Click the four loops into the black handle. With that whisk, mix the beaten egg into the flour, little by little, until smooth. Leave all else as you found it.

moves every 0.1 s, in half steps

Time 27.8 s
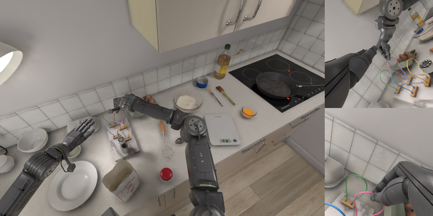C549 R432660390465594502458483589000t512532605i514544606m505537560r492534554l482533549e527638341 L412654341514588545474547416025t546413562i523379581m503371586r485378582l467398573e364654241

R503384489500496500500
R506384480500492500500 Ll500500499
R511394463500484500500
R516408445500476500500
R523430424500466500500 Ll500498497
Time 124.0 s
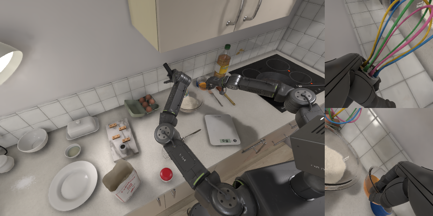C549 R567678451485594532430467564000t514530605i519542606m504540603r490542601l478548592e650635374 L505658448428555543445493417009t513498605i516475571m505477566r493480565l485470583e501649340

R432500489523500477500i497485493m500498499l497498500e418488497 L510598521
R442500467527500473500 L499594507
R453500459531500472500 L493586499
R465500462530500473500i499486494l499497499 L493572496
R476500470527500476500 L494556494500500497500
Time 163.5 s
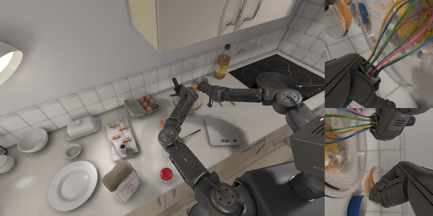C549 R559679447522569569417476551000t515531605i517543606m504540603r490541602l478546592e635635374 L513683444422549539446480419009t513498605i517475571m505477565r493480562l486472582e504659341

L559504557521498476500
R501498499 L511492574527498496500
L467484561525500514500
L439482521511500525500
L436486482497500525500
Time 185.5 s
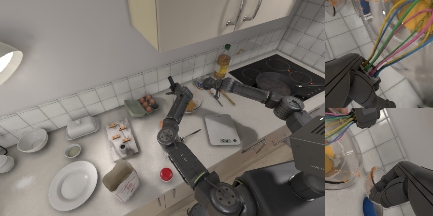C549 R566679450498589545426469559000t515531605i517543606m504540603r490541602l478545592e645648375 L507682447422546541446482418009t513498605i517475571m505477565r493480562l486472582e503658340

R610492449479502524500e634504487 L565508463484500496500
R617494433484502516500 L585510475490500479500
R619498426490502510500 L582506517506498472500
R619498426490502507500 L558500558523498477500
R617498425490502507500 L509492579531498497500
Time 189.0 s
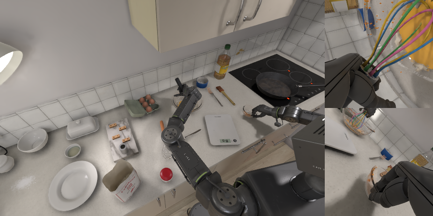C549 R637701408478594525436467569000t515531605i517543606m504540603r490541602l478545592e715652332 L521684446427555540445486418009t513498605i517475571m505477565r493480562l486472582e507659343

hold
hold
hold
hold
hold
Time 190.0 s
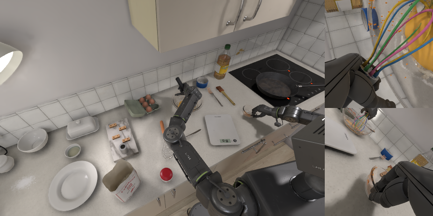C549 R637701408478594525436467569000t515531605i517543606m504540603r490541602l478545592e715652332 L522684448428556541445489417009t513498605i517475571m505477565r493480562l486472582e509659344

hold
Rt500524489r500498499l498499500
hold
hold
hold
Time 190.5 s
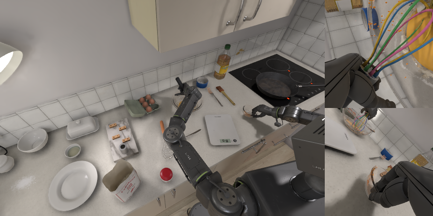C549 R637701408478594525436467569000t515531605i517543606m504540603r490541601l477545592e715652332 L521684448428556541445490417009t513498605i517475571m505477565r493480562l486472582e509659344

R499500499t500513496i499492497m500499500r500499500l499499500 L503500506504510499500
Rt500499500i500501500m500499500r501500500l500501500 L506502517508518497500
Rm500501500r500501500 L507498533516524499500
Rt500499500i500501500m500502500r500502500l500502500 L506492545518528501500
Rt500499500i500502500m500503500r499503500l499503500 L497484551521528507500
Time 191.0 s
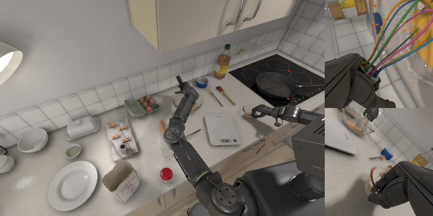C549 R637701408478594525436467569002t515529605i517545606m504541603r490542601l478546592e715652332 L523684455434552554434496425009t513498605i517475571m505477565r493480562l486472582e510660344

Rt500498500i500502500m500504500r500504500l500502500 L484478550521528516500
Rt499493499i500513500m500510501r500511500l499509500 L466476534516518521500
Rt498488499i500516499m500515501r500514501l498514500 L453478516508510525500
Rt498488499i500514499m500515501r500516501l498514500 L449486494500504525500
R499496496t498493500m500511501l500509500 L448492479493500524500
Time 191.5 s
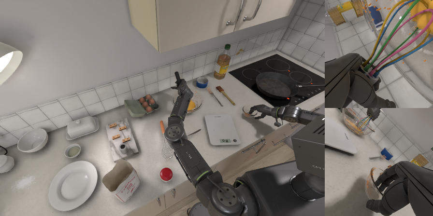C549 R637701408478594525436467569031t513517604i517562605m504559605r489560602l476562592e715652332 L516680460434538564428490432009t513498605i517475571m505477565r493480562l486472582e511658345

R500486494t499498500 L458498463486498520500e466484486
R501474493 L472504452479498513500e462480482
R504458490 L490510445476498504500
R506444492i500499500 L507514445475500497500
R499422501499498499500 L523514452477500489500
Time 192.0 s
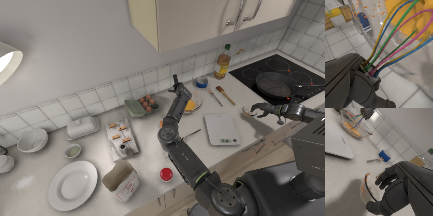C549 R638695407478594525436467569034t513516604i517563605m504562605r489563602l477564592e716650330 L512682451431543559429476433009t513498605i517475571m505477565r493480562l486472582e503655341

R486406520497494497500e489480525 L534514460480498483500e494498497
R462398550494486494500 L542512472486498477500
R441402576492480492500 L547510484493498476500m500499498r500500497
R426406593489476489500 L548508503501500476500m500499497l502502498
R419408600490474487500 L542504517508498477500r500499496
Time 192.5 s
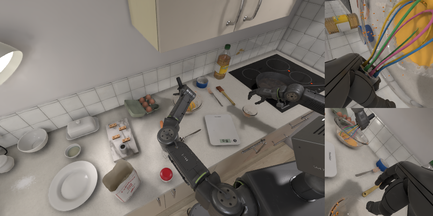C549 R629676420481597517427474563034t513516604i517562605m504562605r489563602l477564592e709647343 L521685448438556555427483434010t513498605i517475571m505477565r493480561l486473581e502656340

R424414596490474487500 L527500527516488482500
R431422586492478489500 L513496530520478489500
R446438565494482492500 L493490530521470496500
R462456544497488494500 L480488528523466503500
R479476524 L463484523520464508500
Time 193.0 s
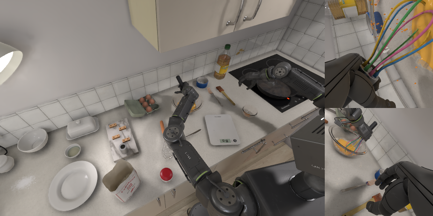C549 R617663435485598509417483554034t513516604i517562605m504562605r489563602l477564592e689642362 L521684454432552551438496422010t513498605i517475571m505477565r493480561l486473581e509659344

L449482514517464514500
L438480497511464520500
L435480480506464523500
L435482460497464523500
L441486449490464521500
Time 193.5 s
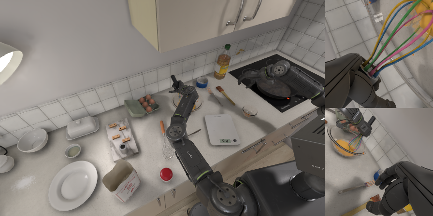C549 R617662436486598510417483553034t513516604i517562605m504562605r489563602l477564592e687642364 L510681453417541537458495410010t513498605i517475571m505477565r493480561l486473581e512659345

L455492441483474517500
L473498439477484511500
L493504442475492503500e475488489
L513508445475496494500e482490493
Re497494500 L527510453477498486500
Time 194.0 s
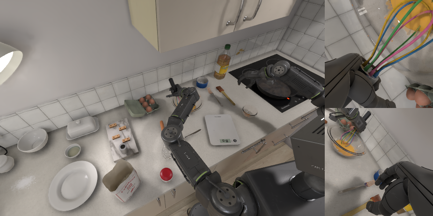C549 R617662436486598510417483553034t513516604i517562605m504562605r489563602l477564592e687642364 L506681441411540520469478407010t513498605i517474571m505477565r493480561l486473581e507657343

L541514462483498480500
L548514477489500475500
L554512491496500473500
L551510508504500476500
L544508524513498479500
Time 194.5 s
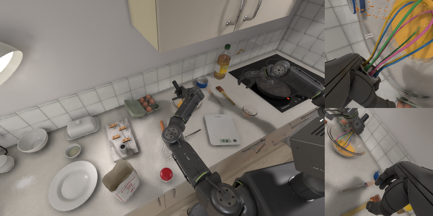C549 R617662436486598510417483553034t513516604i517562605m504562605r489563602l477564592e687641363 L514684438417553518466478408010t513498605i517474571m505477565r493480561l486473581e508659343

L531504537518498484500
L517500545523498492500
L500496548525500500500
L487492550525502506500
L476486547523508511500
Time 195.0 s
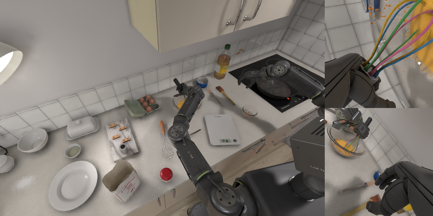C549 R617662436486598510417483553034t513516604i517562605m504562605r489563602l477564592e687641363 L517684448420554526466495406010t513498605i517475571m505477565r493480561l486473581e514660346

L472484542520516517500e510490504
L472482531511524520500e494490497
L476482518504526518500e484488493
L483486506501520513500
hold
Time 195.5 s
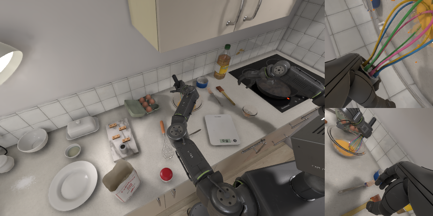C549 R617662436486598510417483553034t513516604i517562605m504562605r489563602l477564592e687640363 L513681454419543540454496411010t513498605i517475571m505477565r493480560l486473581e513658346

hold
hold
hold
hold
hold
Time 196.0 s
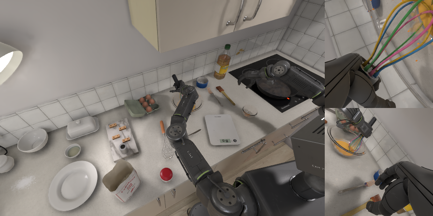C549 R617662436486598510417483553034t513516604i517562605m504562605r489563602l477564592e687640363 L513681454419542541453496412010t513498605i517475571m505477565r493480560l486473581e512658345

R496498496
hold
L500498497
R497498497
hold
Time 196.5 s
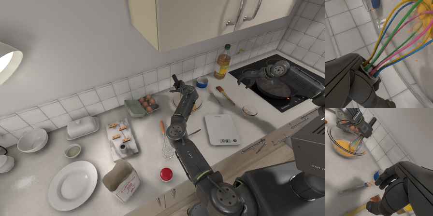C549 R616662436486598510417483553034t513516604i517562605m504562605r489563602l477564592e687640363 L513681454419542541453496412010t513498605i517475571m505477565r493480560l486473581e512658345

hold
hold
hold
hold
hold
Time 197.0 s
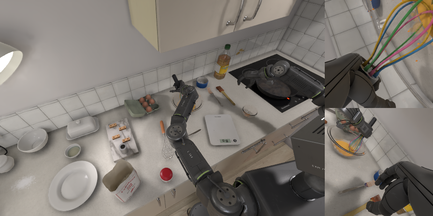C549 R616662436486598510417483553034t513516604i517562605m504562605r489563602l477564592e687640364 L513681454419542541453496412010t513498605i517475571m505477565r493480560l486473581e512658345

L506496486492510500500
L510494473483518500500
L511492446473516499500
L507492425467510499500
L507494419467504496500
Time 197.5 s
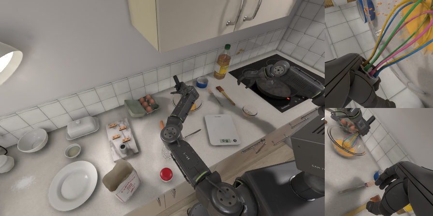C549 R616662436486598510417483553034t513516604i517562605m504562605r489563602l477564592e687640363 L514681448422547542446486417010t513498605i517475571m505477565r493480560l486473581e506657342

L507496431472502497500
L506502455480500497500
L503506477490500499500
L499510493
L494512503501500501500
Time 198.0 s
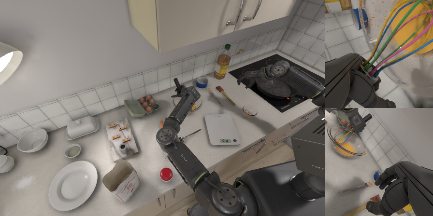C549 R616662436486598510417483553034t513516604i517562605m504562605r489563602l477564592e687640364 L515682440423553536445476420010t513498605i517475571m505477565r493480560l486473581e501656340

L492512506503500503500
L490510510506500503500
L496508516507500501500
L500506523511500500500
L501500530514500500500
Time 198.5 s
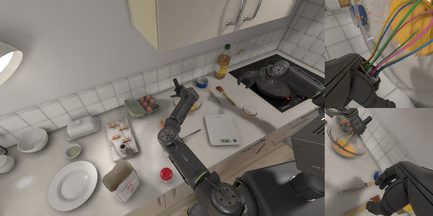C549 R616662436486598510417483553034t513516604i517562605m504562605r489563602l477564592e687640364 L514684443423550539446479419010t513498605i517475571m505477565r493480560l486473581e503658340

L506494531514500497500
L513484513506500494500
L521480487497500492500
L527484467490500490500
L528494460489500489500
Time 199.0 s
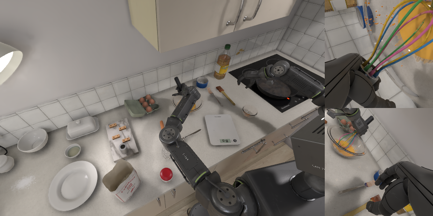C549 R616662436486598510417483553034t513516604i517562605m504562605r489563602l477564592e687640364 L518682444425553539445483418010t513498605i517475571m505477565r493480560l486473581e505657342

L521504470490500490500
L510508484494500494500
L499510496497500500500
L492508500500500503500e501496501
L487508501501500504500
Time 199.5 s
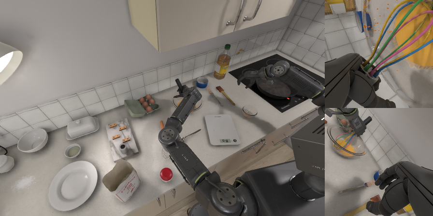C549 R616662436486598510417483553034t513516604i517562605m504562605r489563602l477564592e687640364 L519684442426556537445481419010t513498605i517475571m505477565r493480560l486473581e504658341

L484504504503500506500
L486504508506500506500
L487500516507500504500
L489496525513500504500
L489490528513500504500
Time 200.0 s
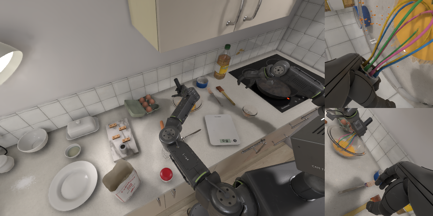C549 R616662436486598510417483553034t513516604i517562605m504562605r489563602l477564592e687640364 L516684445424551540445483418010t513498605i517475571m505477565r493480560l486473581e505658341

L503482514507500499500
L520478494500500492500
L534482477494500486500
L538492473492500486500
L528504480493500490500
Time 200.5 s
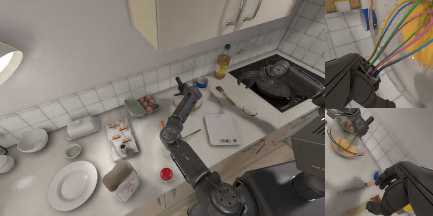C549 R616662436486598510417483553034t513516604i517562605m504562605r489563602l477564592e687640364 L521682444427556539445486418010t513498605i517475571m505477565r493480560l486473581e505657342

L514510489
L500512494499500499500
L492510497500500503500
L486508497
L484506499501500504500
